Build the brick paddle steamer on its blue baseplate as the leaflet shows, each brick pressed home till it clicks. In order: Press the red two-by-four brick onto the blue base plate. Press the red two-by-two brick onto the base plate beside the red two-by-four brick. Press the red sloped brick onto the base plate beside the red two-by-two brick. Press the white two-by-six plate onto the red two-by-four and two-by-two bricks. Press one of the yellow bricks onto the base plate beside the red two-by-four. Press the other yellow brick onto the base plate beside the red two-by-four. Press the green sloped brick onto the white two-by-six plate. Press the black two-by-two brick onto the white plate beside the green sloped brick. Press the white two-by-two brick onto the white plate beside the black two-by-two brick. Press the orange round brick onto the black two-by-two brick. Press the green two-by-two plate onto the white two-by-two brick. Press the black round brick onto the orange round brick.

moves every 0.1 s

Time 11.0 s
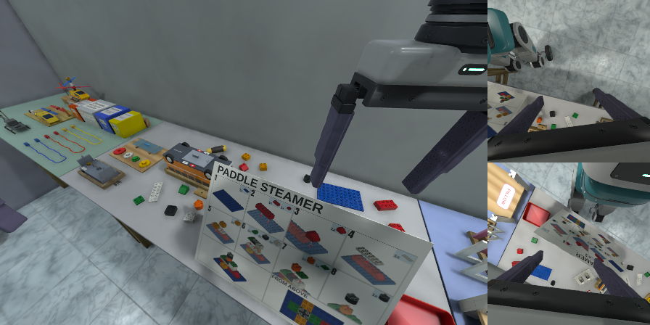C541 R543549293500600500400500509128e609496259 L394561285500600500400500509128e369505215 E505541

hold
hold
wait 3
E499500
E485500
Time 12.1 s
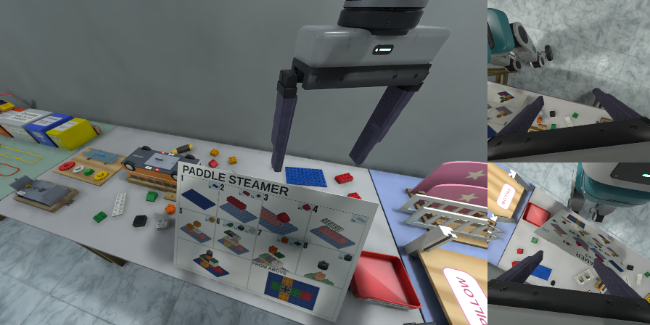C543 R524548303500600500402500481128e597495288 L383560255500600500402500481128e378504181 E489543

E384500
E404500
E438500
hold
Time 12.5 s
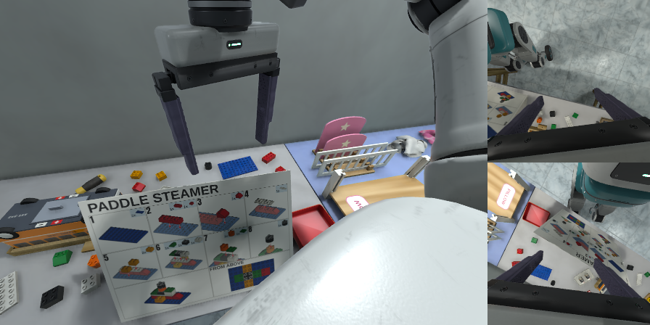C543 R490548307500600500419500441128e562495325 L384560203500600500419500441128e411504134 E463543

hold
hold
hold
hold
hold
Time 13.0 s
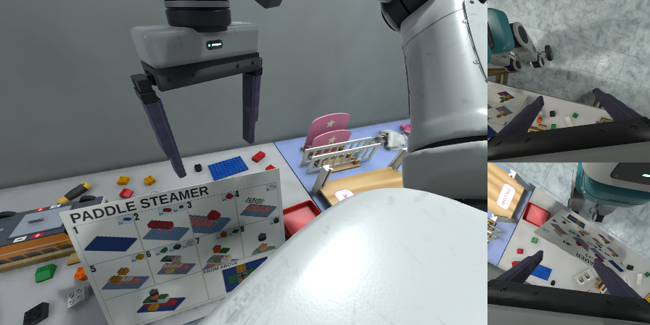C543 R487548307500600500422500438128e558495328 L385560199500600500422500437128e415504130 E461543

R503506509500507500460
R506514519500513500460
R509522530500515500460
R511527537500516500500
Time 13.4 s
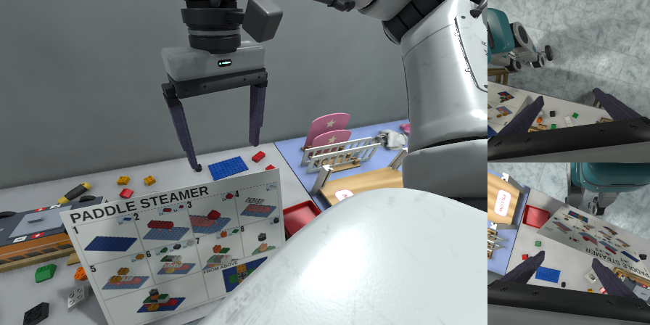C543 R490554315500600500413500451120e562499330 L385560199500600500422500437128e415504131 E461543

R513529540500516500460e519519506
R513529541501515500460e518517504
R513530541501515500500e516518504
R513530541501515500500e513518503
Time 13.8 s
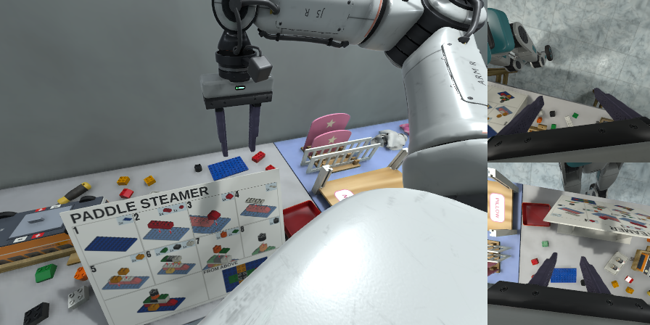C543 R496569335500600499403500476058e570508332 L385560199500600500422500437128e415504130 E461543

R512529542501515500500e511517503
R512529541500516500500e509516503
R513529541500516500500e507515503
R513530541501515500500e504513503
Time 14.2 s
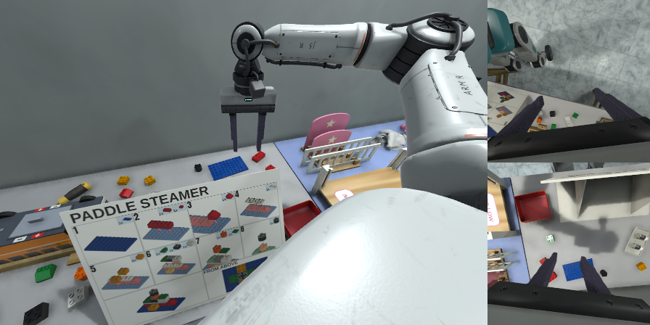C543 R501581351500600499400500497058e574515333 L385560199500600500422500437128e415504130 E461543

R512530541501515500500
R512529541501515500500
R513529541501515500500
R513530541501515500500
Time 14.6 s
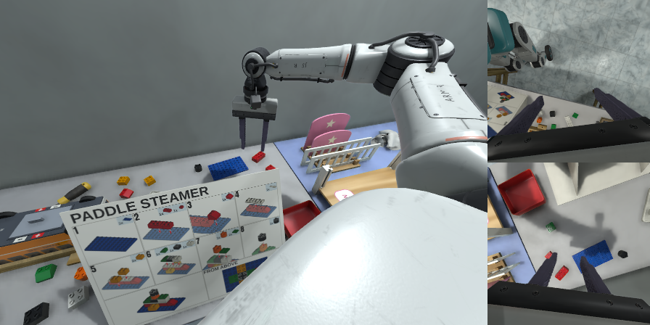C543 R508596372500600499403500523058e573521335 L385560199500600500422500437128e415504130 E461543

R512530540501515500500
R511531540501515500500
R511532539501516500500
R511533537501516500500
